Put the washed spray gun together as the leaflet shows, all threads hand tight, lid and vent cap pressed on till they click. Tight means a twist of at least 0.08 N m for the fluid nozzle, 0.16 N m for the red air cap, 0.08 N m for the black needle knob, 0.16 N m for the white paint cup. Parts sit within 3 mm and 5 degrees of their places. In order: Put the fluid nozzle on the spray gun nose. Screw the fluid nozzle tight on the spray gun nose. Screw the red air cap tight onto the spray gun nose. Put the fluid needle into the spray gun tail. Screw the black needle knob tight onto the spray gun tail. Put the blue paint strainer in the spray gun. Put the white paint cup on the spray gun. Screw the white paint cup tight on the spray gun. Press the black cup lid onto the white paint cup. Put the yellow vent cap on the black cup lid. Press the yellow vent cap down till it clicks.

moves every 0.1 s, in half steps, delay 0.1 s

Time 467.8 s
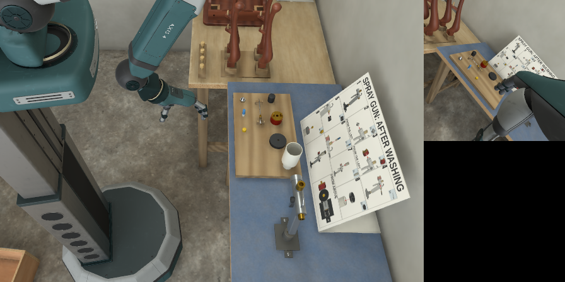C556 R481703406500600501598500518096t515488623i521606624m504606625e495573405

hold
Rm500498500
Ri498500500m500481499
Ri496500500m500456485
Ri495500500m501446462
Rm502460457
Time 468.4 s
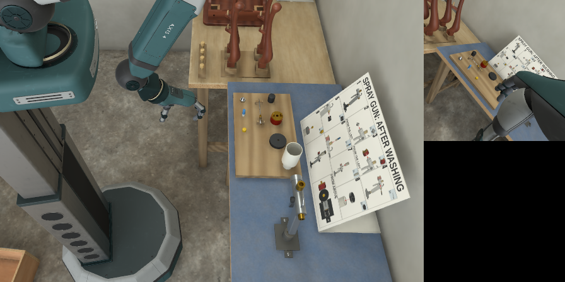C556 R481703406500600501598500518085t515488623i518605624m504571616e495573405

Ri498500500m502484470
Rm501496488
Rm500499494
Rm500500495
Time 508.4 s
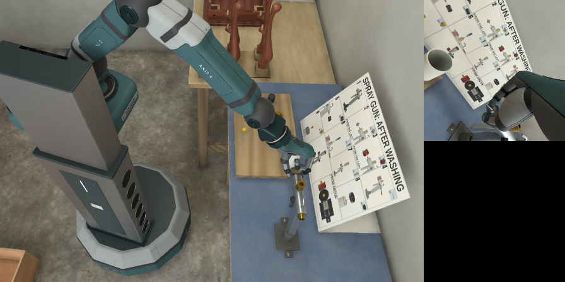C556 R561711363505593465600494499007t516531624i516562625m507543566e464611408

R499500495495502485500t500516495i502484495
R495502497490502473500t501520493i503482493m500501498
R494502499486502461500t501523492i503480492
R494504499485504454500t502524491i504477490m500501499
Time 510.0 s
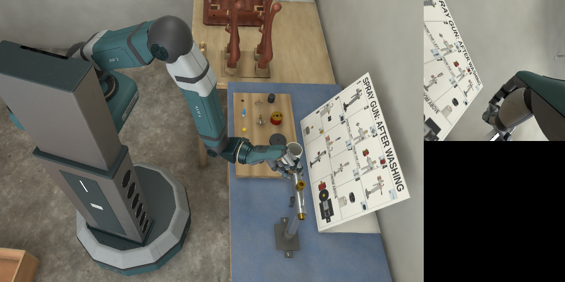C556 R561712363572546448554416499005t516533623i516561625m507545563e478628401

R493494500t501506498i501494498
R480492521504498498500t500499500i500501500
R468490550514492497500t499497500i499503500
R462504580532486498500t499495500i499503500
R471526592548484498500t499483501i499516500m500499505
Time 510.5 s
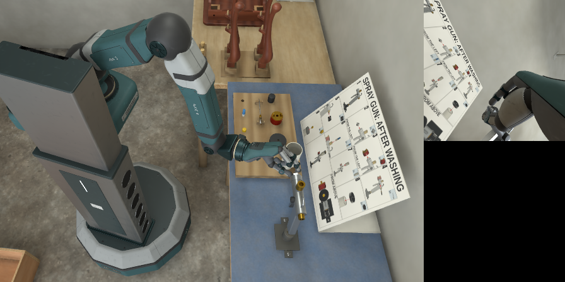C556 R557711368573547451553415496007t516532623i517563625m507545563e477626403

R481540594559484498500t499483501i499516500m500498507
R485542591566484499500m500498507
R488538591569486502500t500494500m499500506
R493532589570488504500
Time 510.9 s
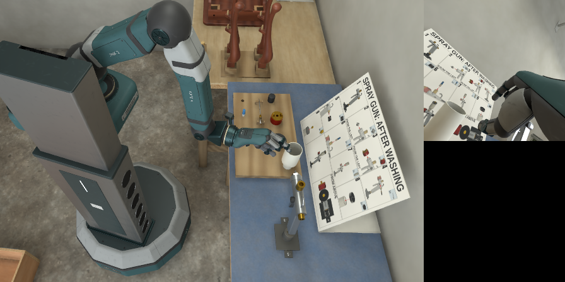C556 R553719388578560482553421469031t515515624i515580625m507543569e478624409

R499528588569490506500m500501503
R502528587569494506500
R503532588568496510500
R507538590566496514500
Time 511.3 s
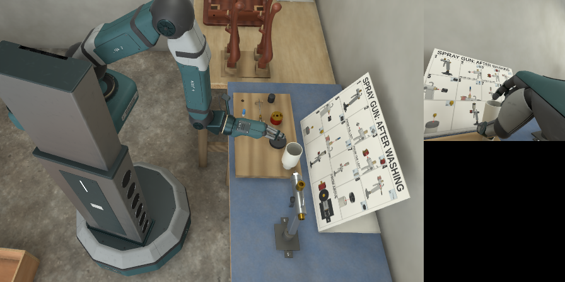C556 R552725408577561519558446439035t515512624i515581625m506543574e480623416

R512544593562498516500
R515548593558498516500
R517544577546500513500
R514540559531500511500
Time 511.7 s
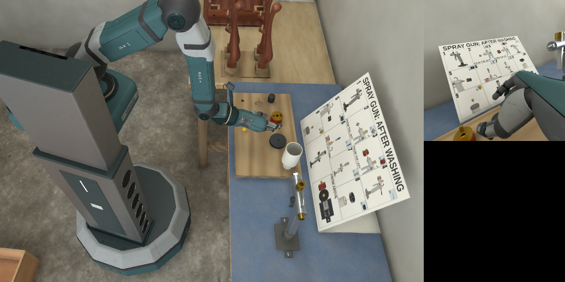C556 R554734428570553547563485423035t515512624i515581625m506544574e483626425

R508524533515498506500
R504508512505500503500
hold
hold
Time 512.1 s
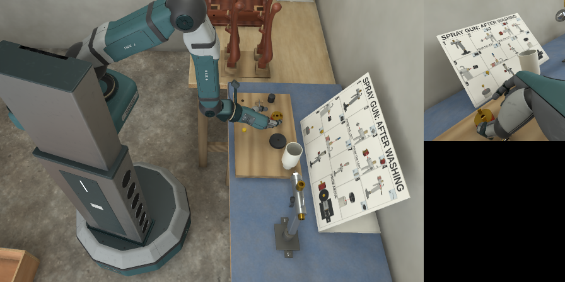C556 R556739436568549555563500422035t515512624i515581625m506544574e486630429

R512520512500498500500
R523538521500496500500
R527544521499496502500
R522536518498496499500
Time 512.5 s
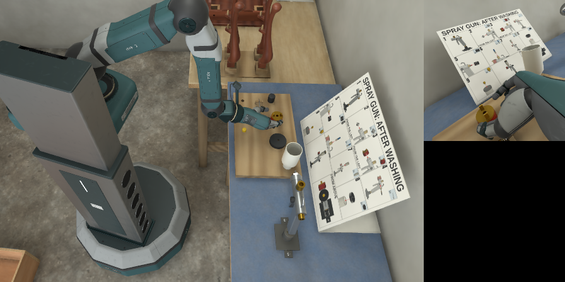C556 R559743438567549556564500423035t515512624i515581625m506544574e488633430

R513520510
R504508505500500500500
R500500500
Rt500505500i500495500
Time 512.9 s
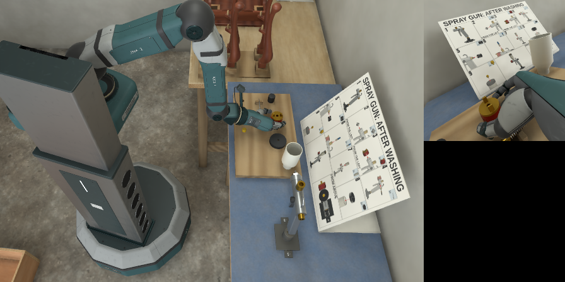C556 R562748440566550557566500425035t515512624i515581625m506544574e491639431

hold
Rt500505500i500495500
Rt500504500i500495500
Rt500504500i500495500
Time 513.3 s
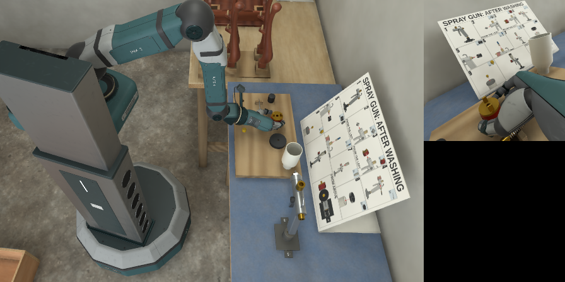C556 R562748440566550557566500425028t515517624i515576625m506544574e491638431

Rt500504500i500495500
Rt500504500i500498500
Rt500503499i500497499
Rt501508498i501491498m500500498
Rt501514497i502485496m500500497
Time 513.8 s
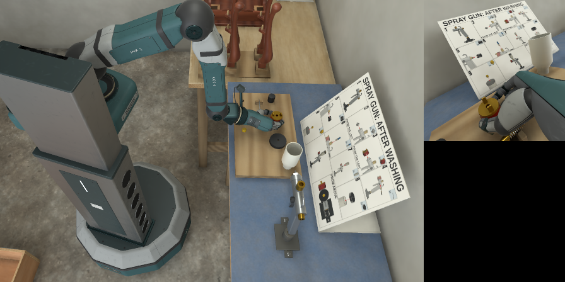C556 R562748440566550557566500425023t515520624i515572625m506544574e491638431

Rt501515497i502485496m500500497
Ri502485497m500500497
Rm500500497
Rm500500497
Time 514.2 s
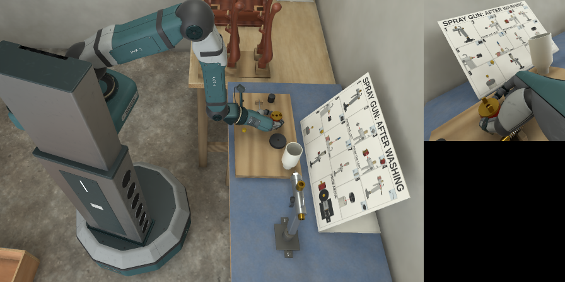C556 R562748440566550557566500425021t515521624i516571625m507544570e491638431

Rm500500497
R498496499
R499472495496500500500m500500497
R499446486488498497500
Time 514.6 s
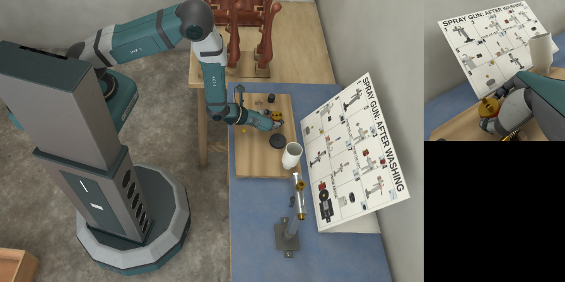C556 R562748440566550557566500424021t515521624i516570625m507544567e491638431

R495422462470496491500
R491412441452494487500t502515497m500501498
R490416427440494487500
R489426421434494489500
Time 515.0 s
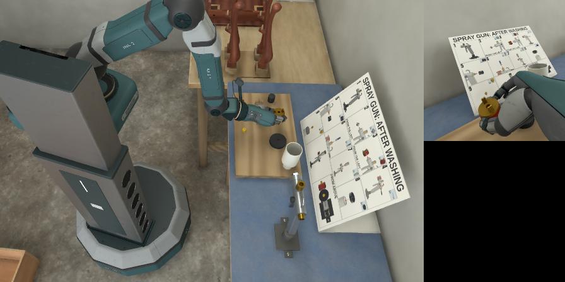C556 R561734433567557548567481428021t515521624i516570625m507544564e484626427

R491432418432496490500
R492436416432498490500
R494442413431500494500
R498452410430504496500
